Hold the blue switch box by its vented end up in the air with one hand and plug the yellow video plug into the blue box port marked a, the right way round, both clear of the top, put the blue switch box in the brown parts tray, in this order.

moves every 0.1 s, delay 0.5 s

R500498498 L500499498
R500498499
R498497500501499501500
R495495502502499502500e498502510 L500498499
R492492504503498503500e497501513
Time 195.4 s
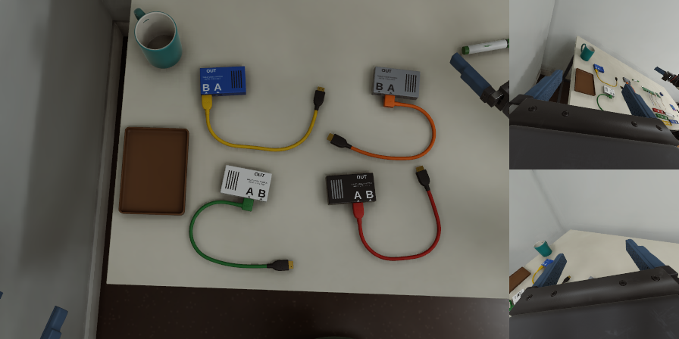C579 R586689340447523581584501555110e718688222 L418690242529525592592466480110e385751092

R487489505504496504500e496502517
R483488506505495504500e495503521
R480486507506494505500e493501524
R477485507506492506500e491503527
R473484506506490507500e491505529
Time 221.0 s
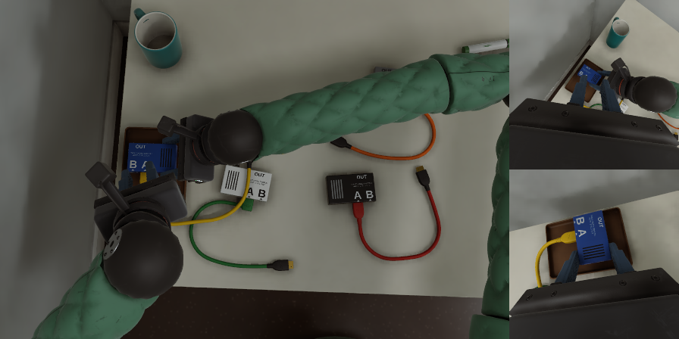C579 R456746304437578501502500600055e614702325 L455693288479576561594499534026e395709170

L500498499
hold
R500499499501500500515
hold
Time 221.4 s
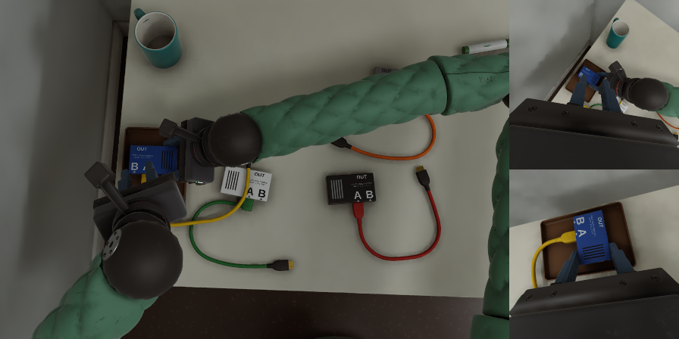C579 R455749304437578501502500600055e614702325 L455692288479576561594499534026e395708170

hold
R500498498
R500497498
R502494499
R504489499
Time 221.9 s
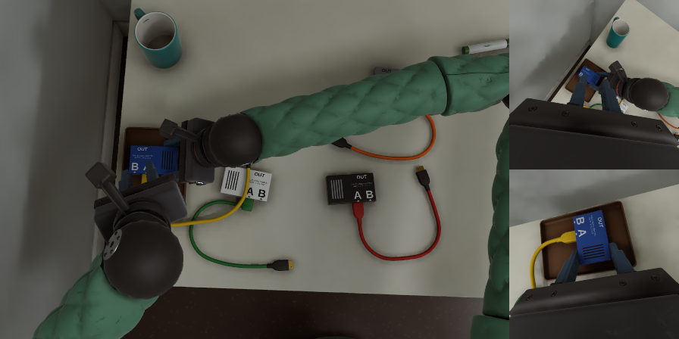C579 R455749304437577501503500600055e614703325 L454693288479576561594499534026e395708170

R507480499
R510472498
R515464499
R519460498
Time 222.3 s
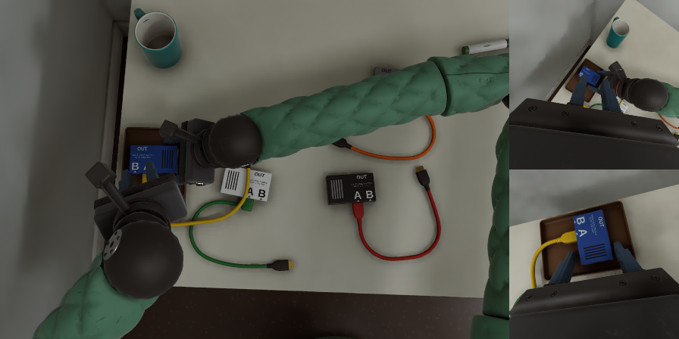C579 R455749304437577502503500600070e614703325 L454693288479576561594499534026e395708170

R521456498
R521458498e514488495
R516468498
R510478499
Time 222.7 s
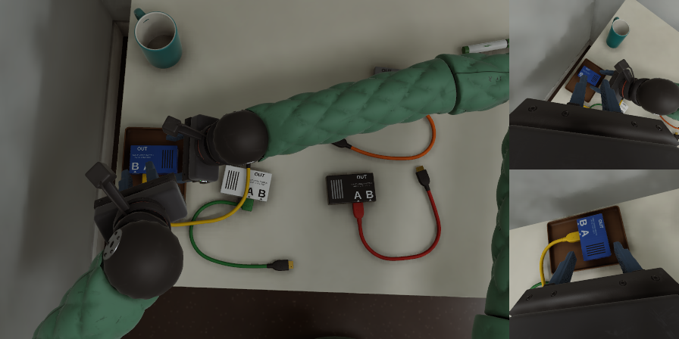C579 R458742304437577502503500600070e617701324 L454693288479576561594499534026e395708170

R504489499
hold
hold
hold
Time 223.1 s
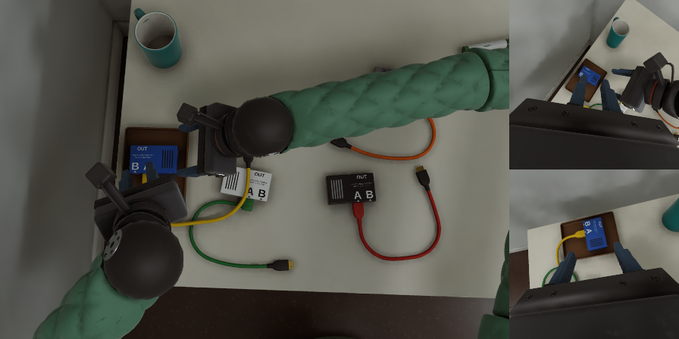C579 R468723304436577502503500600070e627695322 L455693288479576561594499534026e395709170

hold
hold
hold
hold
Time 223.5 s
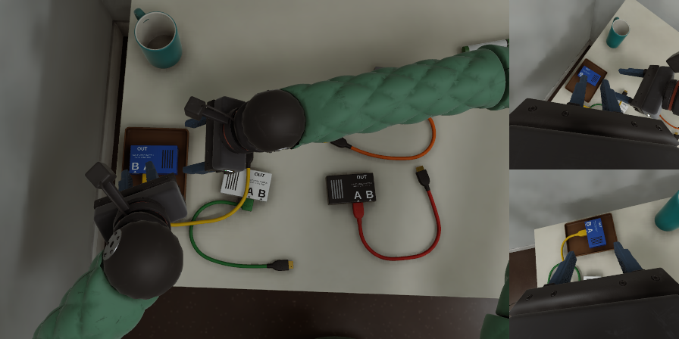C579 R470719304437577502503500600070e627694321 L454693288479576561594499534026e395709170

hold
hold
hold
hold
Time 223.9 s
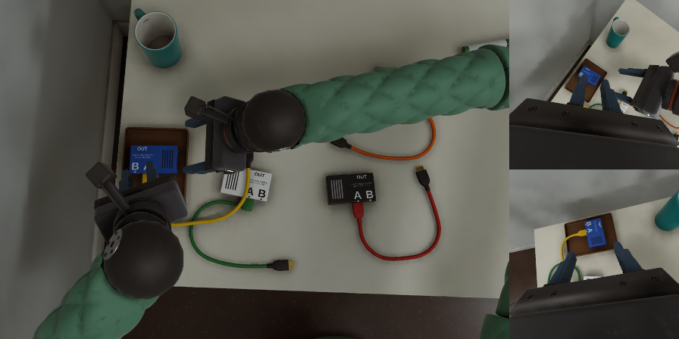C579 R470719304437577502503500600070e627694321 L455693288479576561594499534026e395709170

hold
hold
hold
hold
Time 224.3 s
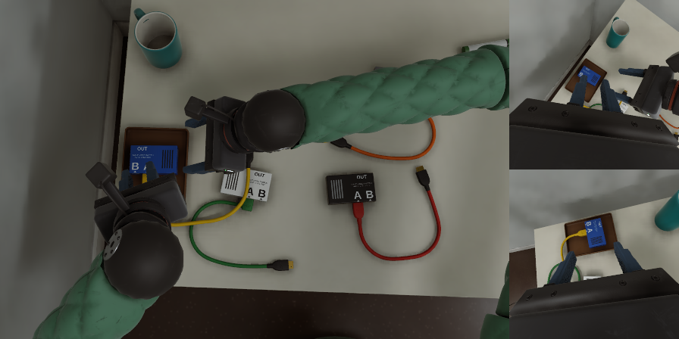C579 R470719304437577502503500600070e627694321 L455693288479576561594499534026e395709170

done
